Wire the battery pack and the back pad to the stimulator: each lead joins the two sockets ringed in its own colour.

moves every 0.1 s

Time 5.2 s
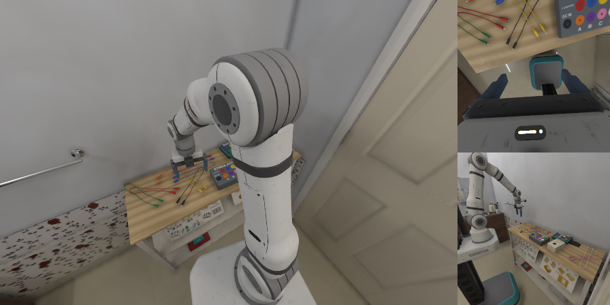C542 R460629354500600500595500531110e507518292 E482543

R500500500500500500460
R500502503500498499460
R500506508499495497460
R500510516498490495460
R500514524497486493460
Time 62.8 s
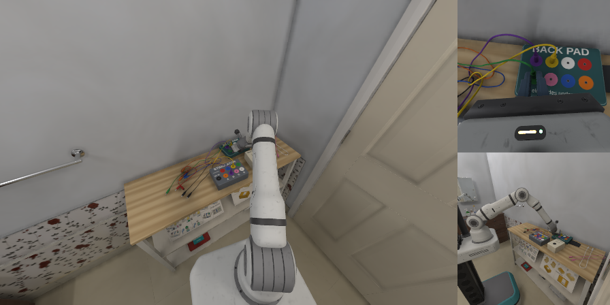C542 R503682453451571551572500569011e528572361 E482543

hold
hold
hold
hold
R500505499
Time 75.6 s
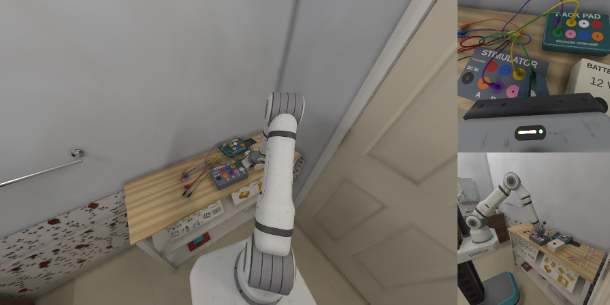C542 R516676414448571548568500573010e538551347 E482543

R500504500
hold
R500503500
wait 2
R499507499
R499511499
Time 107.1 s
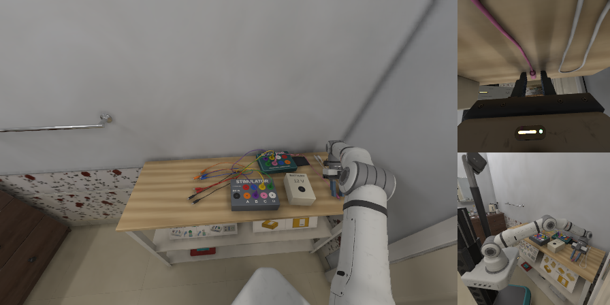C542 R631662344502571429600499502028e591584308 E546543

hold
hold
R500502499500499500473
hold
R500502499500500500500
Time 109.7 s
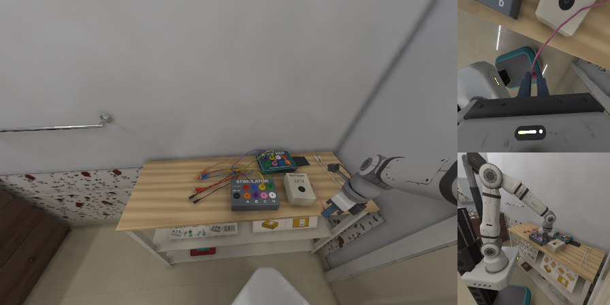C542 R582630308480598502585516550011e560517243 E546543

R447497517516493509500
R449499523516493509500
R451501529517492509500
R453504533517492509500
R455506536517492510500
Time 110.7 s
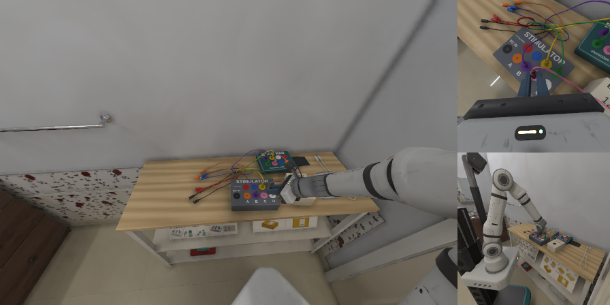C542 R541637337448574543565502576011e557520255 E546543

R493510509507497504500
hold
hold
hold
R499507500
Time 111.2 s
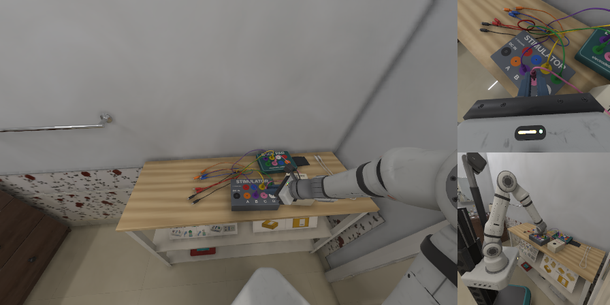C542 R540639338445571545563500577011e558522259 E546543

R499514500
R499514500
R500509500
R500505499
R500504500
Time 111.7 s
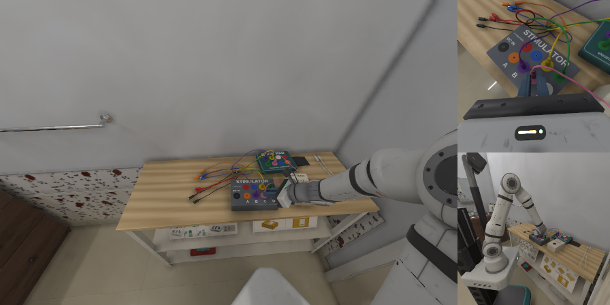C542 R539644338445571545563500577011e559524264 E546543

R499504501
R500505500
hold
R500503500
hold
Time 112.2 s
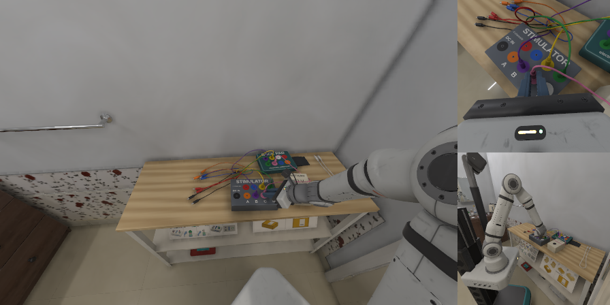C542 R539646338445571545563500577011e560524266 E546543

hold
R500504500
R499508501
R500511501
R500513501
R500510501
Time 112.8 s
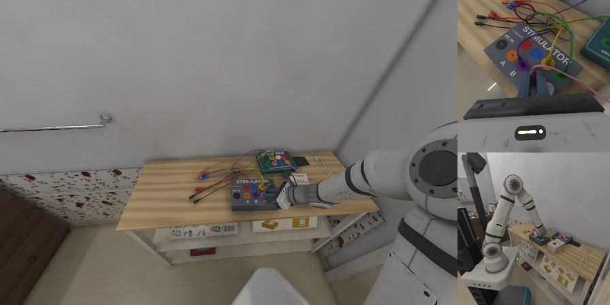C542 R539647339444570545563500578011e560526268 E546543

R500509501
R500506501498500498500
R499503501
hold
hold
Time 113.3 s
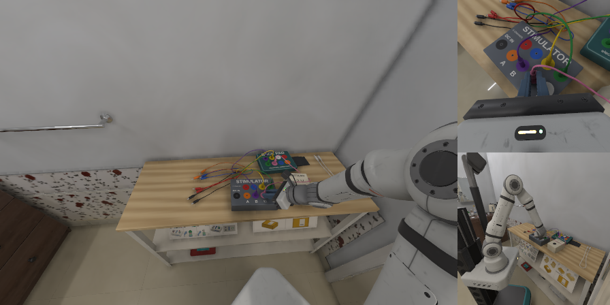C542 R539647338445570545563500578011e560525268 E546543

R500503501499500499510
R500503501499500499509
hold
hold
R501498498
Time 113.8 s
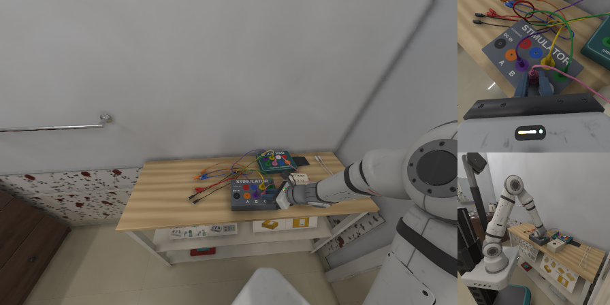C542 R539648338445571544563500578020e560526268 E546543

R507490494498502500500
R514480489494505501500
R520468484490509501500
R524461481487511502508
R526456481486512502500
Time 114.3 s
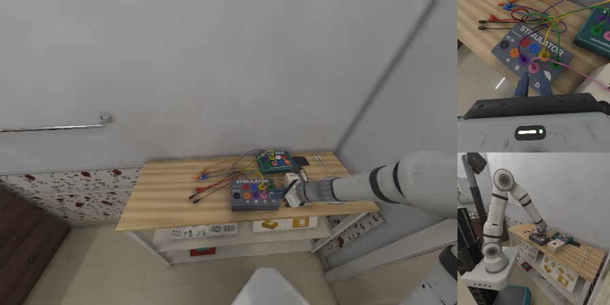C542 R545638333448575542570508571020e559519253 E546543

R527454482485513502500
R525453485485513502500
R520454489485513502500
R507465497485513502500
R492478504485512502500
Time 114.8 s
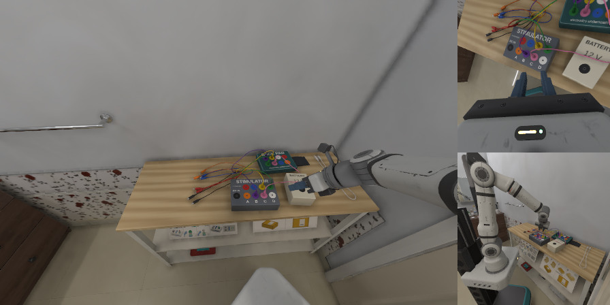C542 R557614326454583532584529546028e554515235 E546543

R479489511485512502500
R472496515485513502500
R466501518486513503500
R462505520486513503500
R459507522486513503500
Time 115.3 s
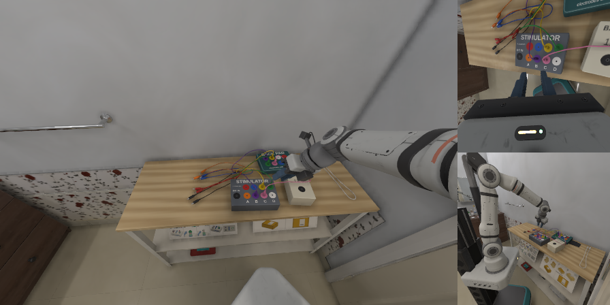C542 R542612333457588519590541516028e553516242 E546543

R458509522485513502500
R457510523485512502500
R456511524486512503500
R455512524486513503500
R455512523486513503500
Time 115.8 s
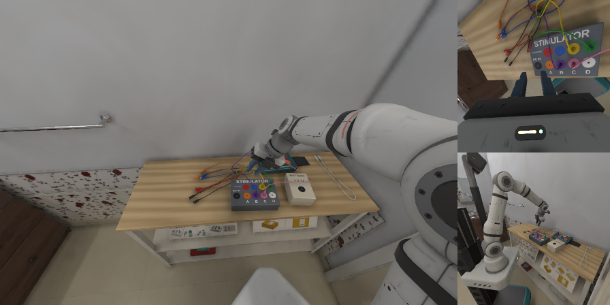C542 R520617346456590505588544485028e548522260 E546543

R455512523486513502500
R455512524486513502500
R455513524486513503500
R455513524486513503500
R456513523486513503500
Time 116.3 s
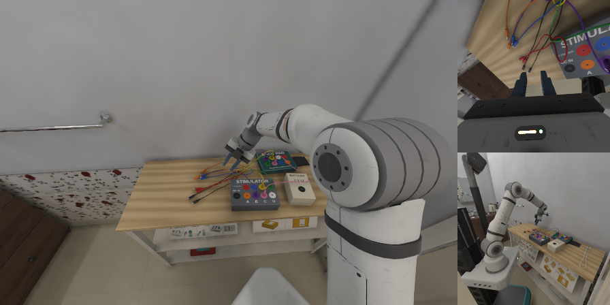C542 R499623357453588494581540457028e539533280 E546543

R456514523486513503500
R458515522486513503500
R460515521486513502500
R463517519486513502500
R466519517486513503500
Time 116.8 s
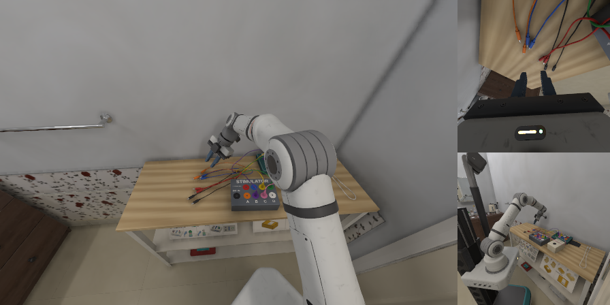C542 R475632370447583482564526428028e529550297 E546543

R473522515486513503500
R478524512486513503500
R484526508486513503500
R488527506486512502500
R494525504488511502500
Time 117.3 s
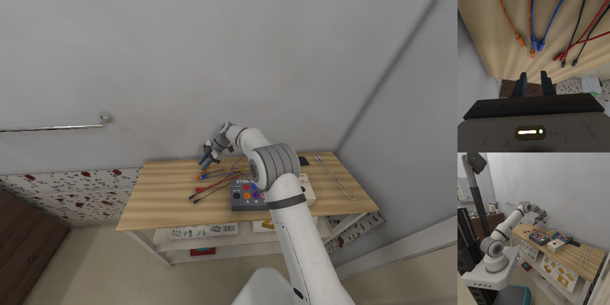C542 R464644376438574475545508411028e524567307 E546543

R497522502490509502500
R499513500
hold
R500500500500500500500
hold
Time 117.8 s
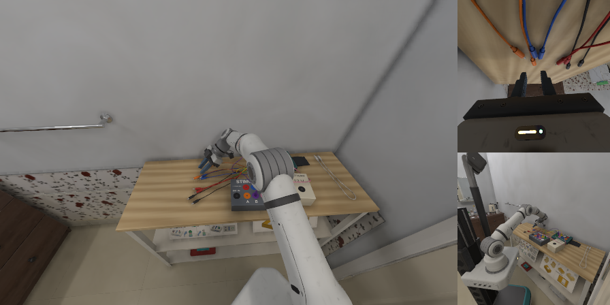C542 R463651376435571473538500407028e524572310 E546543

hold
R491506495500497500500
R483512491500494500500
R478517489500492500500
R480517490500492500500
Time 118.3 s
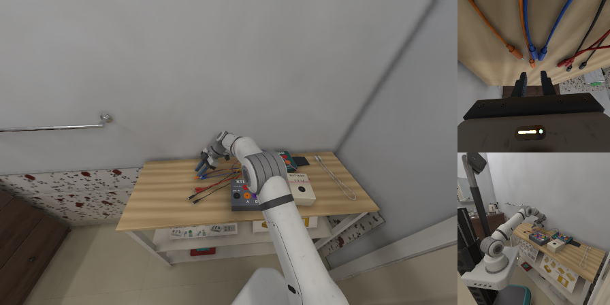C542 R459654374436571470543500410028e520576311 E546543

R487517494
R495516498500498500500
R504510502
R508504504
R507502504
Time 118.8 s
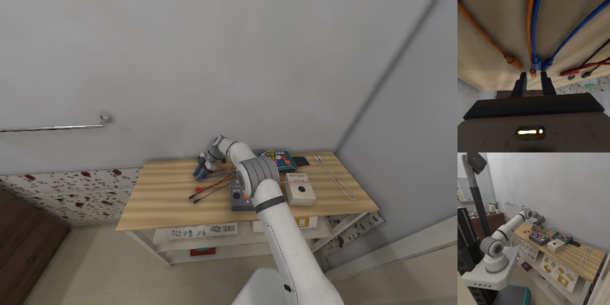C542 R456661373438571466548500412027e518582312 E546543

R504504502
hold
R501502500
R501502501500500500472
hold
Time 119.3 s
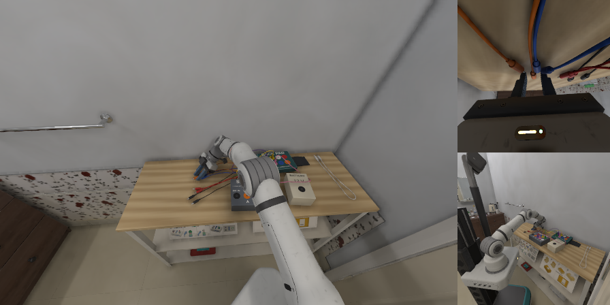C542 R456662373438571466548500412027e519582313 E546543

hold
R501502500
hold
hold
hold
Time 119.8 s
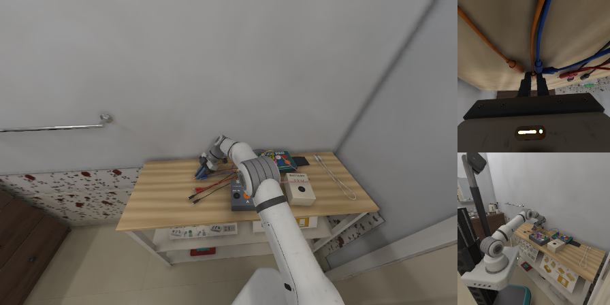C542 R457662373438570466548500412010e519582313 E546543

hold
hold
hold
R500493500503498499500
R502483500507495498500
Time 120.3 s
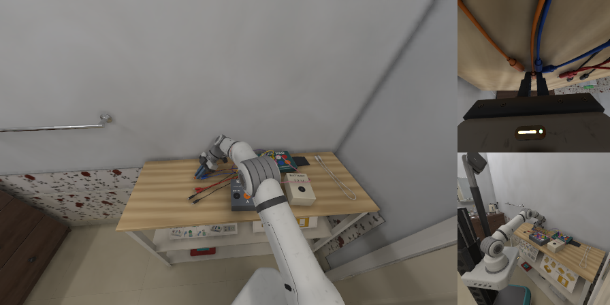C542 R457660373439572467550502413010e519582312 E546543

R505470500511492497500
R510462501514489497500
R518458503515488497500
R526458505515488497500
R534462506515488497500
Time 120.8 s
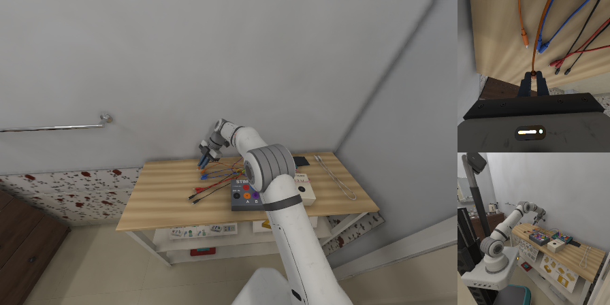C542 R466641375449582476566519428010e522565306 E546543

R538466506515488496500
R541471507516488496500
R544475507516488496500
R546480508515488497500
R548482508515488497500
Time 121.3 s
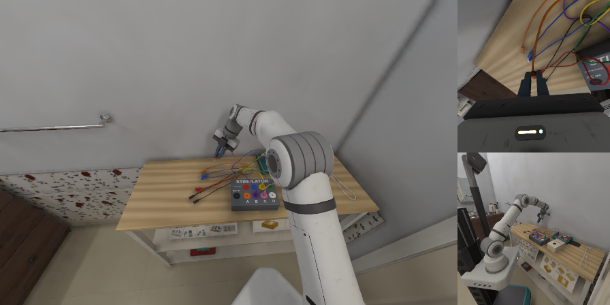C542 R486628378457590488580531448010e531550298 E546543

R549486508515488496500
R549488508516488496500
R549491508516488496500
R550492508515488497500
R550494509515488497500
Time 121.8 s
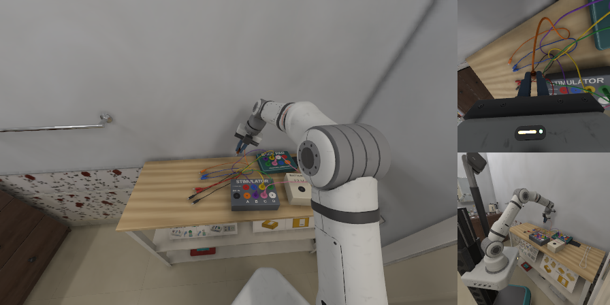C542 R514622382464593507591537480010e542541290 E546543

R550497509515488497500
R550499508516488496500
R551500508516488496500
R551502508515488496500
R550504509515488497500
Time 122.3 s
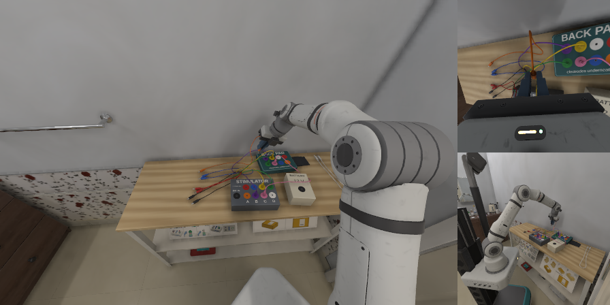C542 R538622386466591523594533507010e553536286 E546543

R550506509516488497500
R550508508516489496500
R549511508516489496500
R548514508515488497500
R547518508515488497500
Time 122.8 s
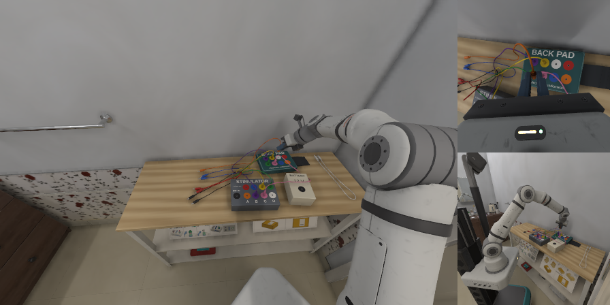C542 R566628391464583542590521538010e564538285 E546543

R545521507516488496500
R539526506516488496500
R531528505516488496500
R520526504514489497500
R510521501511492498500
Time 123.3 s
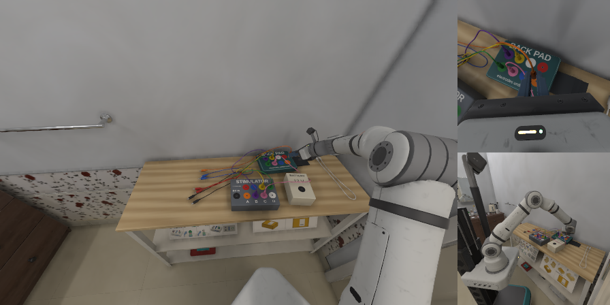C542 R582641393458572555581503558010e576545290 E546543

R503512500506495498500
hold
hold
hold
hold
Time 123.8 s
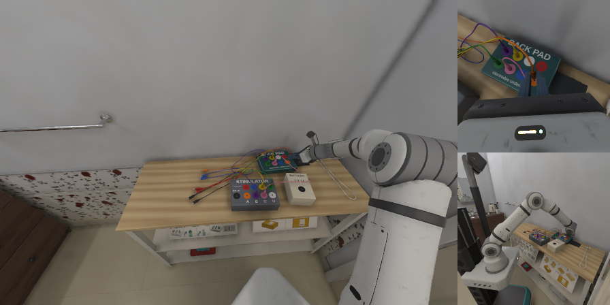C542 R583643393458571556579499561010e578547291 E546543

hold
hold
hold
R500507499
R500514498
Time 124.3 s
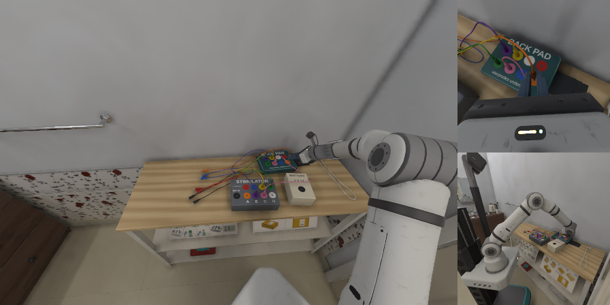C542 R583645393458571556579499561010e578547291 E546543

R500514498500500501500
R500509500
R499505500
R499504501
R499504500
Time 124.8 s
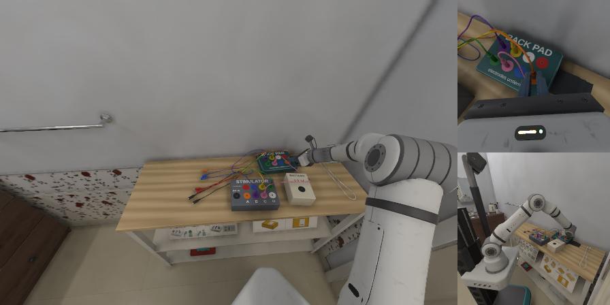C542 R583648393457571556580500561010e579550293 E546543

R499505500
hold
hold
hold
R499505499
R499509499
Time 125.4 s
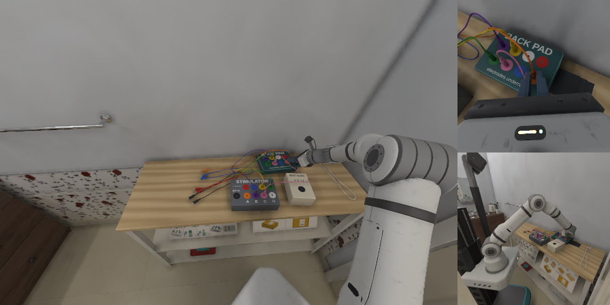C542 R583650393457571556580500561010e579550294 E546543

R499512499
R499513500
hold
hold
R499507500
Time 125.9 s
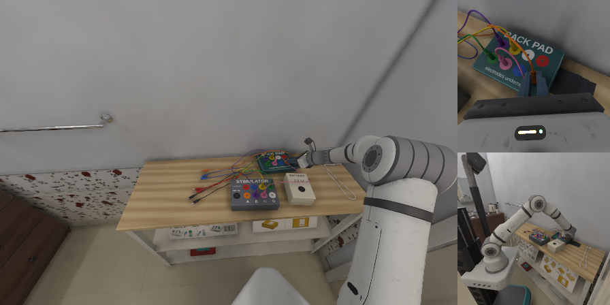C542 R583651394457570557579499561010e580551295 E546543

R499504500
hold
R499503499
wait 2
R499503499499500500510
hold
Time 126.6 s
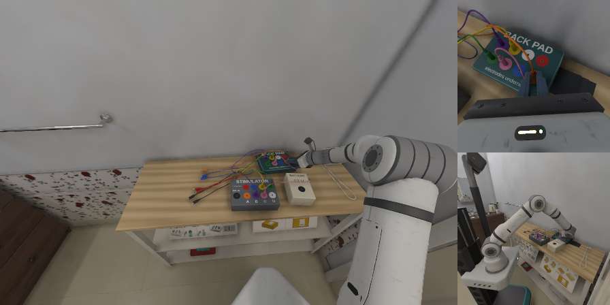C542 R583651393457570557580499561010e579551294 E546543

hold
hold
R503494496498501500500
R508486490496503501500
R514474483493506503500
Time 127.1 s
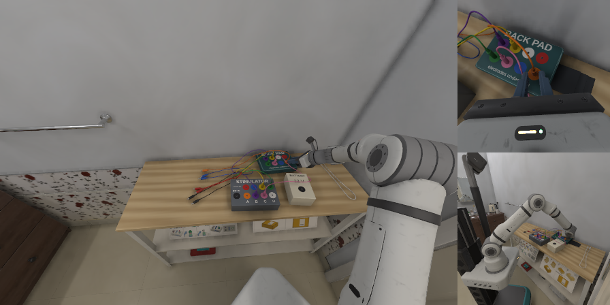C542 R585648390458572555581503558020e579549293 E546543

R519465477490510504500
R522458475488512505500
R522454475487512505500
R521453477487512505500
R519453480487512505500
